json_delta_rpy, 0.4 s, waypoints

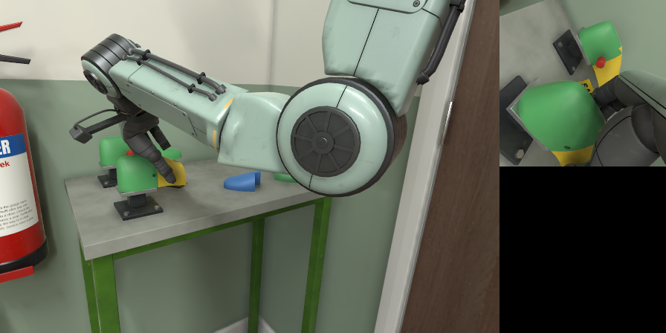R 584 58 76, -2 -50 -86, 100 -3 -1, 50, tips 19 21 149, 30 90 150, 8 90 150, -14 52 67. Base. Camera -29 262 280, 78 -55 -29, -56 -82 4

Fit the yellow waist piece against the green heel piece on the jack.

{"arm": {"position": {"x": 0.0, "y": 0.0, "z": -1.1}, "grip": 0.41, "thumb": {"thumb_x": 0.4, "thumb_y": -0.7, "thumb_z": 0.0}, "index": {"index_x": 0.1, "index_y": 0.0, "index_z": 0.0}, "ring": {"ring_x": 0.5, "ring_y": -0.6, "ring_z": 0.2}}, "base": {"forward": 0.1, "left": 0.0, "turn_left": 0.0}}
